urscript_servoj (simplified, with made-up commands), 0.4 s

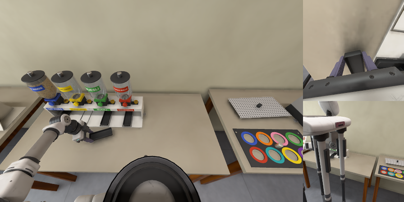R joints -102 82 107 91 84 71 -96, 557 387 38, 10 -23 -97, 94 34 1, 52. Torso joints 664. Base. Head 1 49. Camera 249 1 733, 66 1 -75, 1 -100 0
servoj([-1.7777, 1.4226, 1.8629, 1.5831, 1.4645, 1.2314, -1.6801])
rq_move(135)
set_torso([0.664])
set_base([0.000, 0.000, 0.0000])
set_head([0.0092, 0.8483])

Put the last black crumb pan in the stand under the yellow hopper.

servoj([-1.8737, 1.5033, 1.8235, 1.6457, 1.4286, 1.2414, -1.8829])
rq_move(144)
set_base([0.000, 0.000, -0.0001])
